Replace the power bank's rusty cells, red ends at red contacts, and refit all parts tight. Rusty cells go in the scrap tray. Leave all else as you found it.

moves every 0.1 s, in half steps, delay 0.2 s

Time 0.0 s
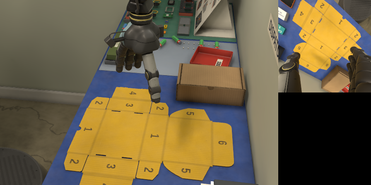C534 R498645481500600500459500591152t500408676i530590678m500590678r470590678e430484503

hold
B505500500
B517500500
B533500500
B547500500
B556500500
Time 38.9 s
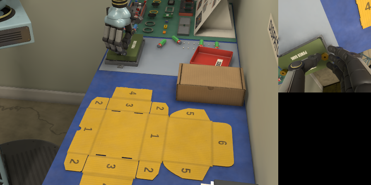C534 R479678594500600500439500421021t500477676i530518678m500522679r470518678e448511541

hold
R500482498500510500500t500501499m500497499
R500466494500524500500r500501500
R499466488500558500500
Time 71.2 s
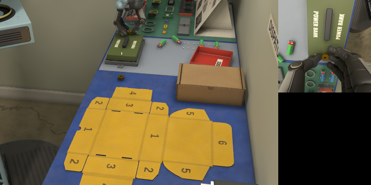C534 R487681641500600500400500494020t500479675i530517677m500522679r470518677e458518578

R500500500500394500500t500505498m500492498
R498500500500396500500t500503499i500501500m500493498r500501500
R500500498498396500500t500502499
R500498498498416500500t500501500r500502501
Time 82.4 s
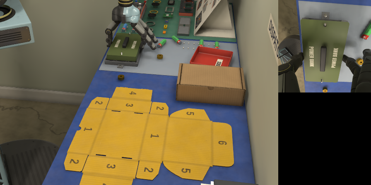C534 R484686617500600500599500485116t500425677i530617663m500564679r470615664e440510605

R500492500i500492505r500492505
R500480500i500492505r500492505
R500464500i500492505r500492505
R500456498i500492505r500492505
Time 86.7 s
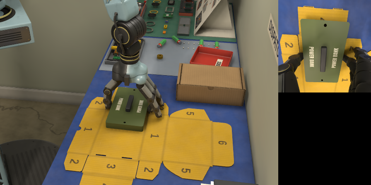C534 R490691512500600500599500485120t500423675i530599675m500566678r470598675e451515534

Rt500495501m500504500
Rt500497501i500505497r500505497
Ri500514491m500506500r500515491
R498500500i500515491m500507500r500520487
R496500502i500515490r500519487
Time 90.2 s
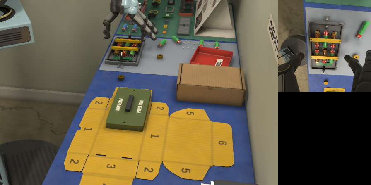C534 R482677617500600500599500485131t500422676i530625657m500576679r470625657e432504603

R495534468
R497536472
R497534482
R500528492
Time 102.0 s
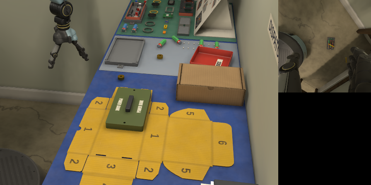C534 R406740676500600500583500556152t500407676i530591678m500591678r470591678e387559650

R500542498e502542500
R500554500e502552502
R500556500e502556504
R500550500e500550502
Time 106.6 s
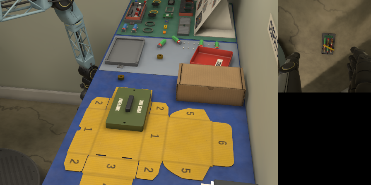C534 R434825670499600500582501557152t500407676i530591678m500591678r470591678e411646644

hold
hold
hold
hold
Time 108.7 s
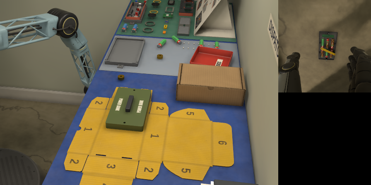C534 R436855670500600500582500557152t500407676i530591678m500591678r470591678e411677643

R500542500e502542500
R500546500e502546500
R500548500e500548500
R500548500e500550500
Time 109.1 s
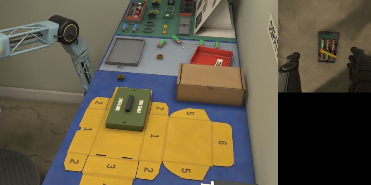C534 R436864670500600500582500557152t500407676i530591678m500591678r470591678e411686643

R500542500e500544500
R500538500e500538500
R500536500e500536500
R500532500e502532500
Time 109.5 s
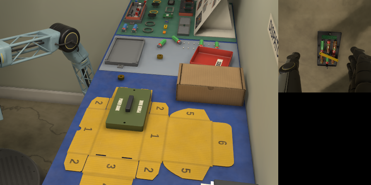C534 R436873670500600500582500557152t500407676i530591678m500591678r470591678e411694643

R500520500e500520502
R500510500e502510500
hold
hold
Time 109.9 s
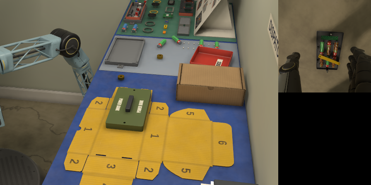C534 R436879670500600500582500557152t500407676i530591678m500591678r470591678e411699643

hold
hold
hold
R508506498t500503500i500496500m500496500r500496500
R518514495t500505500i500495500m500495500r500495500
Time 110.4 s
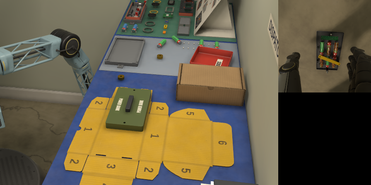C534 R436879670500600500582500557152t500407676i530591678m500591678r470591678e411699643

R524518493i500495500m500495500
R524518495t500504500i500495500m500496500r500496500
R520516495t500504500i500496500m500496500r500496500
R520518495t500503500i500501500m500500499r500499500
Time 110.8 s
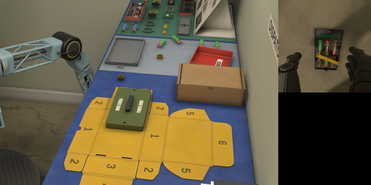C534 R440881669500600500582500557148t500413676i530584678m500584678r470585678e413703641

R522516495t500504501i500498500m500498500r500499500
R522516495t500499500i500499500m500499500
R512510495t500500501i500499500
R504504498t500508502i500496501m500495501r500495501
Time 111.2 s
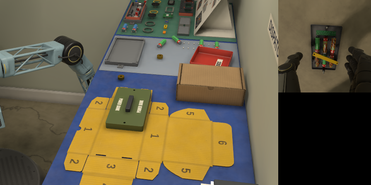C534 R444885668500600500582500557143t500416677i530582678m500582678r470583679e415707639

Rt500500499i500500499m500499500r500500499
R500500500t500502500i500498500m500499500r500499500
Rt500497498i500502499m500502499r500501499
hold
hold
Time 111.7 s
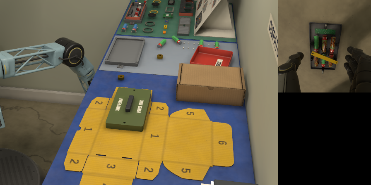C534 R445886667500600500582500557140t500417676i530581678m500581678r470581678e415708638

Ri500501500m500501500r500501500
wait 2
R500516500
R500530500
R500542498
R500540500
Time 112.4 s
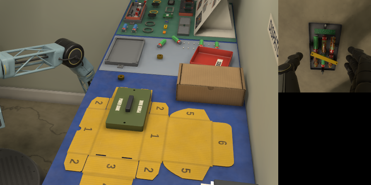C534 R445888667500600500582500557142t500417676i530582678m500582678r470582678e415711638

R500538500
R500532500
R502524502
R500518500
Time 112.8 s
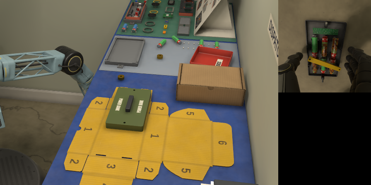C534 R445896667500600500582500557142t500417676i530582678m500582678r470582678e413719636

hold
hold
R500500500
hold
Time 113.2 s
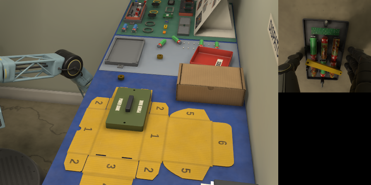C534 R445898667500600500582500557142t500417676i530582678m500582678r470582678e413722636

hold
R500502500
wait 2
R500502500t500502500i500498500m500498500r500498500
Rt500506500i500494500m500494500r500495500
Rt500509500i500491500m500491500r500491500
Rt500512500i500489500m500489500r500489500
Ri500489500m500488500r500488500
Rt500509500i500488500m500488500r500487500
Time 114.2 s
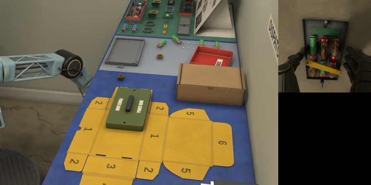C534 R445898667500600500582500557129t500422675i530574678m500574678r470575678e413722636

Rt500501501i500499500m500499500r500499500
Rt500506503i500497501m500497501r500497501
Rt500517504i500492502m500492502r500493502
Rt500525503i500486502m500487502r500488502
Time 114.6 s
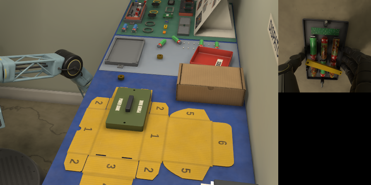C534 R445898667500600500582500557120t500425676i530568678m500568678r470569678e413722636

hold
Rt500528500i500482500m500482500r500484500
hold
hold
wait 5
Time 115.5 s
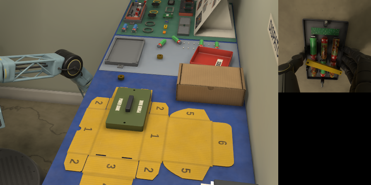C534 R445898668500600500582499557116t500427676i530566678m500566678r470566678e413722636

R496498498
R496492498
R498484500
R502478502
R502478500
R502478500
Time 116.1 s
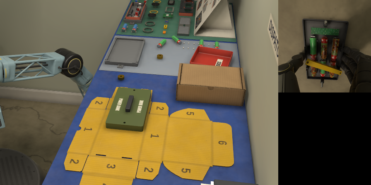C534 R445896667500600500582500557116t500427676i530566678m500566678r470566678e413719636

R500484500
hold
hold
hold
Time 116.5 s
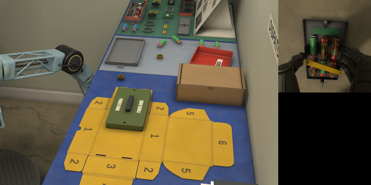C534 R445894667500600500582500557116t500427676i530566678m500566678r470566678e414716637

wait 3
R500482500
R500468500500498500500
R496456500
R488458495498498500500
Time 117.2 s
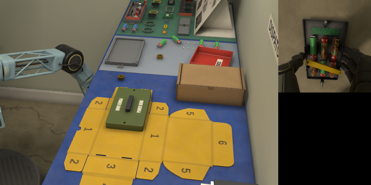C534 R445891668500600501582500557116t500427676i530566678m500566678r470566678e414713637

R478458491498496500500
R469460485500492500500
R463462482500490500500
R461462480500490500500
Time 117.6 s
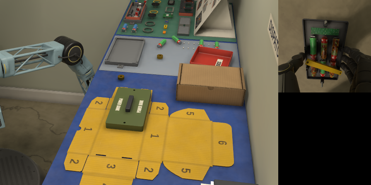C534 R441883666500600500580500560116t500426676i530566678m500566678r470566678e415704640

R459464480498492502500
R461466480498492502500
R469470485498492500500
R475476489500494500500
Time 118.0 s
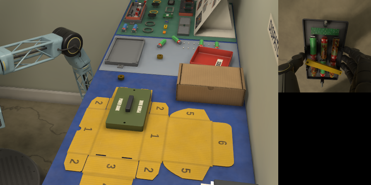C534 R433876662500600500576500565116t500426676i530566678m500566678r470566678e414694642

R488486495
hold
hold
hold
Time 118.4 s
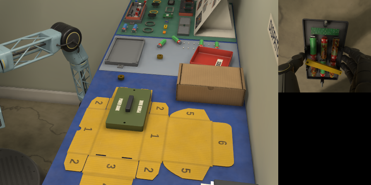C534 R430873660500600500574499567116t500426676i530566678m500566678r470566678e413691642

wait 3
R496482494500494500500
R489462486500490500500
R483440481500484500500
R481426477500478500500
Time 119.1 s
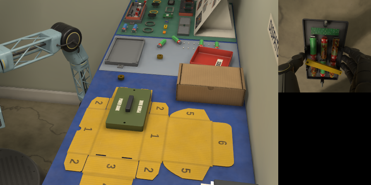C534 R429872660500600500573500569116t500426676i530566678m500566678r470566678e414687642

R477412471498474500500
R475402467498470500500
R473396467498468502500
R477392469498466502500
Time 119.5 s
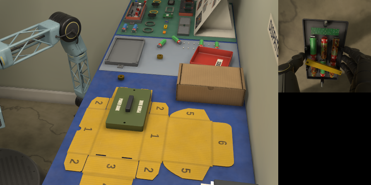C534 R425857655501600500561499579116t500426676i530566678m500566678r470566678e413670641

R481388475498466502500
R485386479498466500500
R491384484498464500500
R493382488498464500500
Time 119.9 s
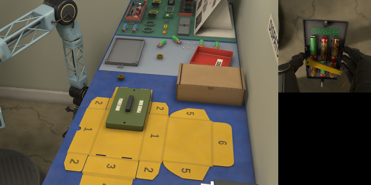C534 R421836649500600500541500591116t500426676i530566678m500566678r470566678e411648637

R498380492498464502500
R498378494498462502500
R500378494500462500500
R500378494500462500500
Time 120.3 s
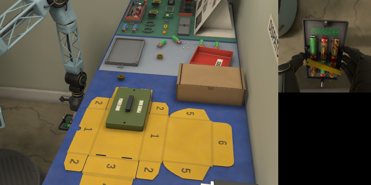C534 R420812647500600500517500599116t500426676i530566678m500566678r470566678e407626628

R502380494498462500500
R502380496498462502500
R500378496498464502500
R502378494500464500500
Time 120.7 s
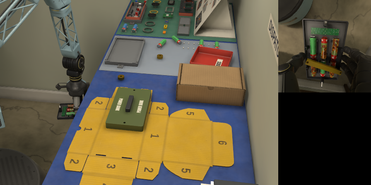C534 R419788645501600500490500599116t500426676i530566678m500566678r470566678e402606613

R500378494500462500500
R500378496500462500500
R500378496498464502500
R500378496498464502500
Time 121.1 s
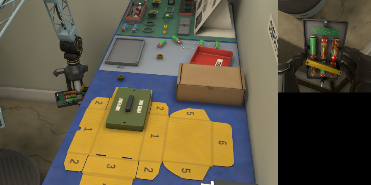C534 R419765644501600500464500593116t500426676i530566678m500566678r470566678e397590594

R502380496498462502500
R502378496500462500500
R500378498500462500500
R500378496500464502500
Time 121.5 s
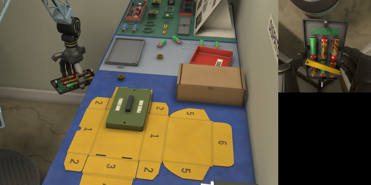C534 R419741643500600500441501580116t500426676i530566678m500566678r470566678e389578577

R500380496500464502500
R500378496500464502500
R500380496500464502500
R504384492498464502500
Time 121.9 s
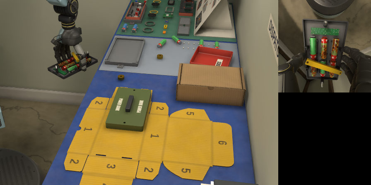C534 R419717642501600500422500563116t500426676i530566678m500566678r470566678e375570564

R507390488498466500500
R509394484500468500500
R519404477500470502500
R531416473500472502500
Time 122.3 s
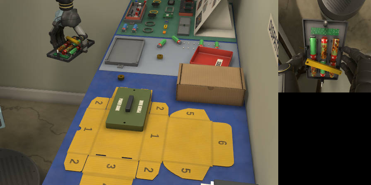C534 R420695640501600500409501541116t500426676i530566678m500566678r470566678e361565558

R549438466500478500500
R560458461500482500500
R568482459500486500500
R570494461500490500500
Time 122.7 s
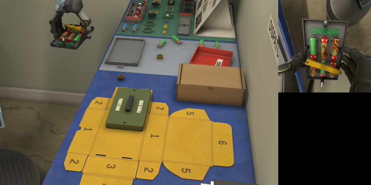C534 R426680634500600500403500524116t500426676i530566678m500566678r470566678e356563555

R567500465500494500500e530506501
R561500467500494500500
R547500474
R533500481500496498500
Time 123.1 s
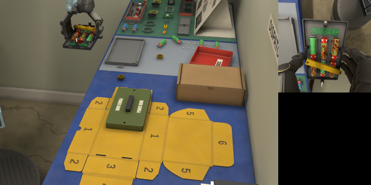C534 R440679626499600500401499517116t500426676i530566678m500566678r470566678e362564554

R518498489
hold
hold
hold
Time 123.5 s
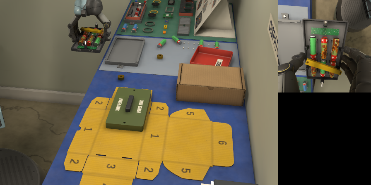C534 R446680623500600500401500514116t500426676i530566678m500566678r470566678e364565553

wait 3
R520498499t500527501m500484501
R540498496
R560500495
R562498493498500500500
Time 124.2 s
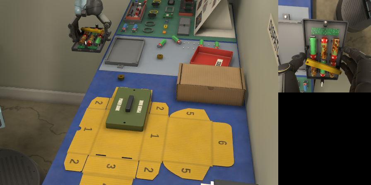C534 R448679623500600500401500515116t500426676i530566678m500566678r470566678e367566553

R566498495
R568498493
R570498493500502498500
R570498493
